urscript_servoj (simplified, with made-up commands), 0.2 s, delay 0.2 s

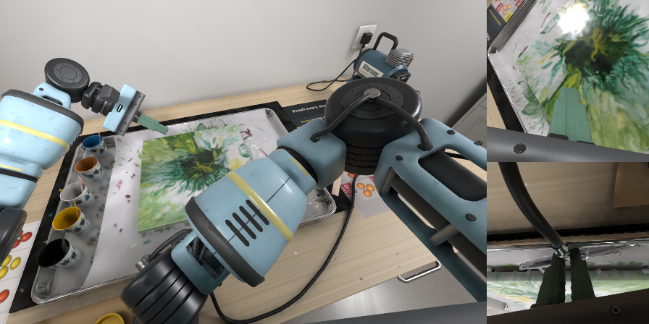R joints 122 -7 -109 117 56 -93 112, 370 69 799, 54 -2 -84, -23 96 -16, 8. L joints 93 24 -34 60 89 -93 61, 652 165 885, 0 -73 -68, -61 54 -58, 0. Torso joints 345. Base. Head -6 49. Camera 212 -8 1242, 65 -6 -76, -10 -100 0
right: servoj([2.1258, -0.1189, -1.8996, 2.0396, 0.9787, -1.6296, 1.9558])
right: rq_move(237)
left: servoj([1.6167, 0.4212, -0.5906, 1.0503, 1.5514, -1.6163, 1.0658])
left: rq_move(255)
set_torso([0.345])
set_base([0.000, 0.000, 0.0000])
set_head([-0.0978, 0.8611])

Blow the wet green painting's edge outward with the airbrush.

right: servoj([2.1618, -0.0740, -1.8020, 2.1141, 1.0268, -1.6533, 1.9585])
right: rq_move(255)
set_head([-0.0994, 0.8601])
